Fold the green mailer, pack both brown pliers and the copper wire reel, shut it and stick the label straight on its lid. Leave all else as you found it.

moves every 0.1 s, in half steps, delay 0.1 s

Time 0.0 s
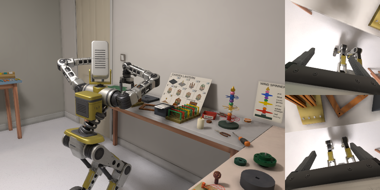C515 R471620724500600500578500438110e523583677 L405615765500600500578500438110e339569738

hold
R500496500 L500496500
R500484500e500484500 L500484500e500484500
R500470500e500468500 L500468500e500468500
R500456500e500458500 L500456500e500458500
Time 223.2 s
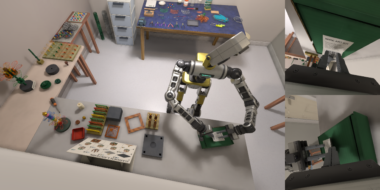C559 R634785319576560474436577493000e549747391 L643783320430571492511500401026e722765381

hold
L497514499
L493528498
L493530498
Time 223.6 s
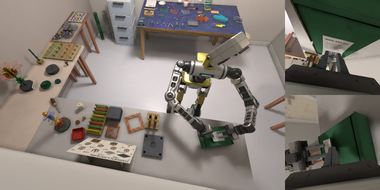C559 R634785319575560474436577493000e549747391 L643784320430571492511500401026e722765381

L498522501
L501518502
R500498500500500500510
hold
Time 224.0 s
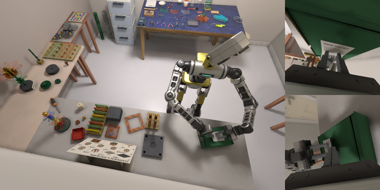C559 R634785319575561474436576493000e549747391 L642787320429570491511499401025e721767382

R497504499
hold
hold
hold
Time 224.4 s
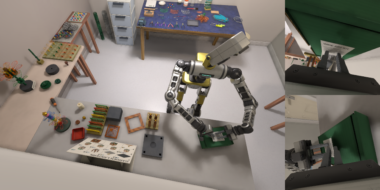C559 R634784319575561474436576492010e549747391 L642787320429570491511499401025e721767382

R497500499
R484494497
R469486496
R460484495
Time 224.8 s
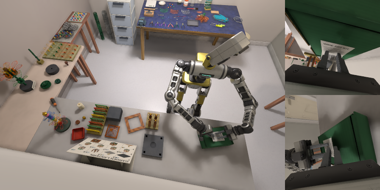C559 R633784319575561474436576493010e548747391 L642787320429570491511499401025e721767382

R463484496 L503514501
R493484498 L504500501
R528484501 L511484502
R547502503 L533480504
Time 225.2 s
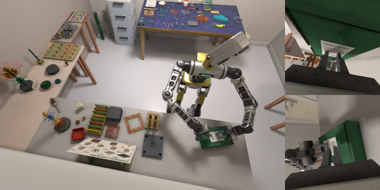C559 R628780319575560474436577493010e546745392 L643787320430571492511500401026e722766382

R546522505 L548488505
R531534504 L539508504
R513534502 L522520503
R502530499 L509524501
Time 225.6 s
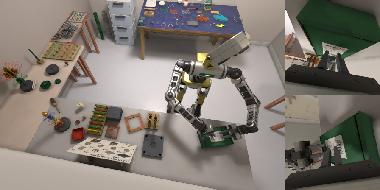C559 R635783319575561474436576493010e550746390 L650785321430571492511500401026e726765384

R500522500 L502520499
R500516500 L500516500
R500516500
R500516500503500501500
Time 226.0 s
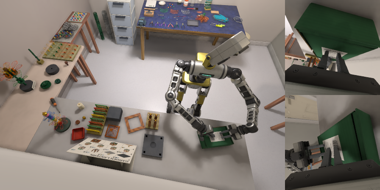C559 R636786319576560473436577492010e550749391 L651787321429570491511499401026e727766385

hold
hold
R498492501 L503490501
R496468499 L507464502
R484452497 L520446502
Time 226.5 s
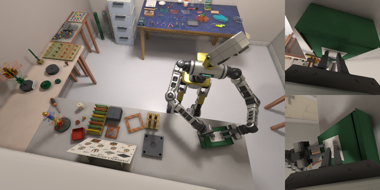C559 R635786319576560474436577493010e550748391 L651787321430570492511500401026e727766385

R470452500 L535446505500500500540
R458454495 L548442505500500500540
R451446493500500500540 L557434506500502500538
R449442494500500500540 L563428506
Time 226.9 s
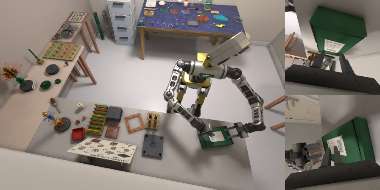C559 R628774318575560474436577493010e544742392 L660773322430571492511500401069e732759385

R450442496500500500540 L561430507
R449442494500500500523 L551442506
R449444494 L537456504
R458454495 L520476502
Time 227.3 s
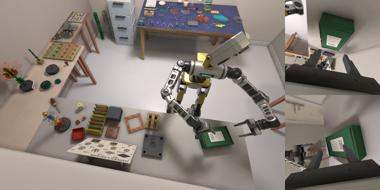C559 R619763317575561473436576493070e540737393 L671760323430571492510500401069e736754386

R469466496
R484482497
hold
hold
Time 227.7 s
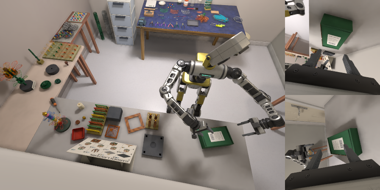C559 R612755317575561474436576493070e538734394 L673757323430571492510500401069e736752387

hold
hold
hold
hold
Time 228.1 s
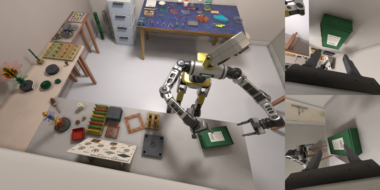C559 R612755317575561474436576493070e538734394 L673757323430571492510500401069e736752386

hold
hold
hold
hold
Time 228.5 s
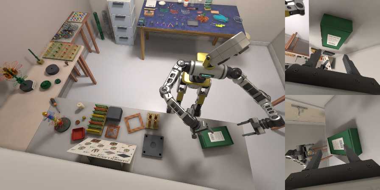C559 R612755317575561474436576493070e538734394 L673757323430571492510500401069e736752386

done
